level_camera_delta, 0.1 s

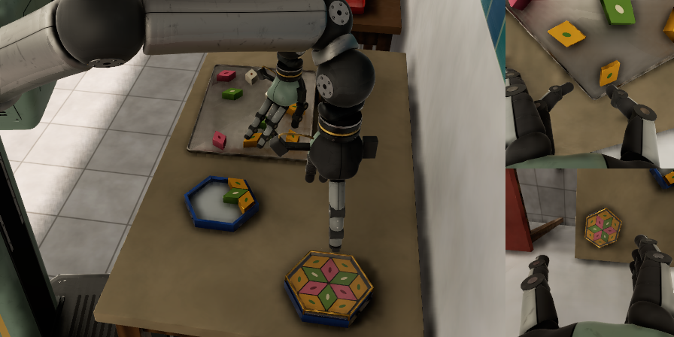R 123 649 665, 0 100 0, -3 0 100, 126, tips 0 -75 145, 23 74 147, 0 74 147, -23 74 147. L 83 867 1160, -2 100 -2, 75 2 66, 50, tips 0 34 145, 23 -101 131, 0 -33 147, -23 -102 129. Base. Camera 1741, 0 65 76, 100 0 0

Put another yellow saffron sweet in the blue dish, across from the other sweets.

R500500500 L517505523501494499501t500500500i500497497m500500500r500500500 B500500500
